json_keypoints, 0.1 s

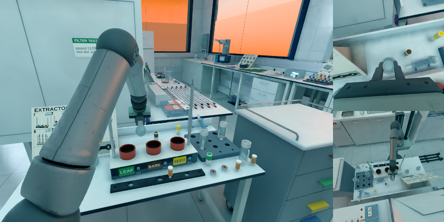R 646 -235 167, 47 -5 -88, -10 -99 0, 27. Base. Camera -201 -156 569, 90 -25 -36, -26 -97 1
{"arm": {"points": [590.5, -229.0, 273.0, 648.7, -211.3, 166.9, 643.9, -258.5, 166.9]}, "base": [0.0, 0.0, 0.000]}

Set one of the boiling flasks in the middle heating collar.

{"arm": {"points": [555.0, -236.9, 317.5, 611.6, -231.2, 211.4, 610.2, -251.2, 211.5]}}
